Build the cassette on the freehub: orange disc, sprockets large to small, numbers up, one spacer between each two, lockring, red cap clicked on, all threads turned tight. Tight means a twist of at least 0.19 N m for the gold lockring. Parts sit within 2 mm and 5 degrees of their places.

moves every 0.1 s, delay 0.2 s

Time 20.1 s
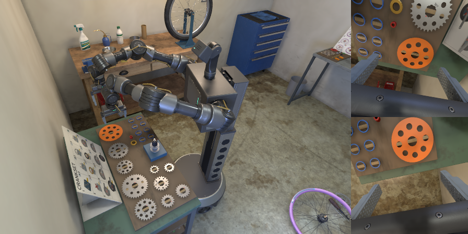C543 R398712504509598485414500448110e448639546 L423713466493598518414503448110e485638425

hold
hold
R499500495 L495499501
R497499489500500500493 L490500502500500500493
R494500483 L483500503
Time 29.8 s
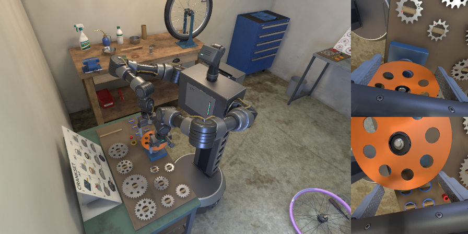C543 R474734461508599488414500449099e426648509 L491734432492599512415500447100e538644383

R505501493
R505501493 L496501509
R505501493 L496501509
R505501493 L496501508
hold
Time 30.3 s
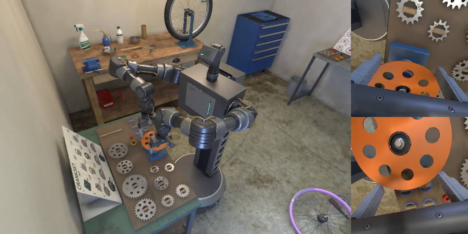C543 R474735461508599488414500449099e426649509 L492735432492599512415500447100e538644383

hold
R505499493 L496499509
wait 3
R505500493 L496500509
R505503493 L496503509
R505508493 L495508509
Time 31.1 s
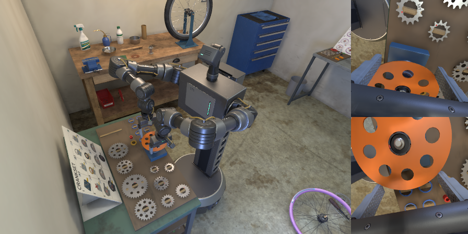C543 R474735461508599488414500449099e426649509 L492736432492599512415500447100e537645383

R505512492 L495512508
R505514492 L495514508
R505514492 L496514509
R505511493 L496510509
R505506493497499499510 L496506509503502502510
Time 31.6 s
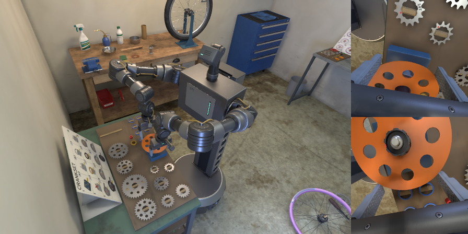C543 R474741461508599488414500449099e426653507 L492741432493599512415500447100e536649382

R504502496 L497502506503502502509
R502499498 L499500503
R499499502 L501499500
R497499506 L503499495
R497495504 L501494492501499500500
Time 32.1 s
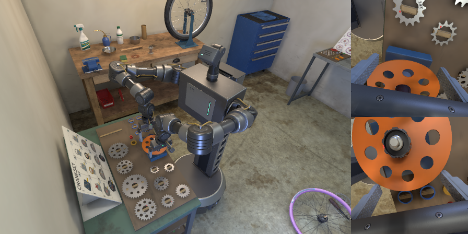C543 R475743460508599486414500449109e425656507 L491744432491599514415500448109e536652381

R498489499 L498488488
R496478489500498500500 L494477478500497500500e514482494
R492469479500497500500e506475500 L490469468500495501500e518477493
R488468468500496500500e509476494 L486468459500493501500e519479492
R485475459500494500485e510484486 L485475454500492500485e516486493
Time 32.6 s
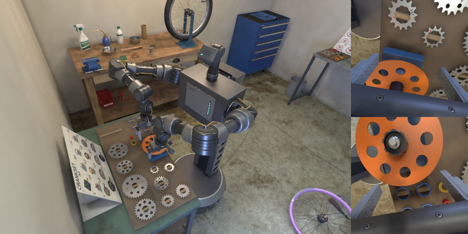C543 R472737459509599485415500447109e425653510 L490737425491599515416500446109e540649378

R482486452500493500500e511492478 L483486450500492500500
R480494449500493500500 L481494448500492500500
R480499449500493500500 L482500448500492500500
R480501449499493500500 L483502448500491500500
R480501450499493500500 L483508450500491500500
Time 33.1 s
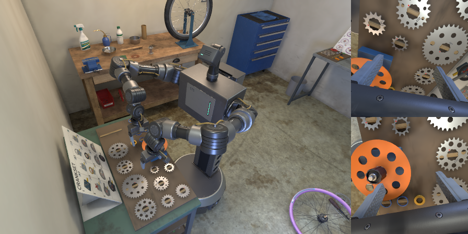C543 R464728437511599487422501438094e430646502 L482728401489598514424500435094e548643375

R480501450499494501500 L483516453499492500500
R480503449499494501500 L486528463499494500500
R480508450499493501500 L490537474499496501500
R483519455500494501500 L495543487e492527498
R486530462500495501500 L499542495e494525498
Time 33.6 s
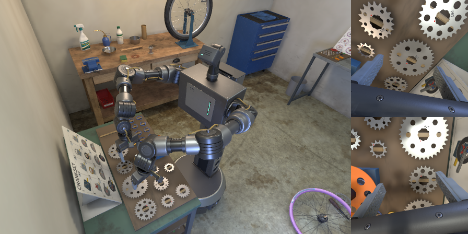C543 R455728413513598488429500430094e441648483 L475734379487598512433501426094e544650374

R491539476499497501500 L500536500500499500500e495522499
R495542489 L500528501500499500500
R497543497 L499517502
R499538500
R500527500500500500500 L500501500
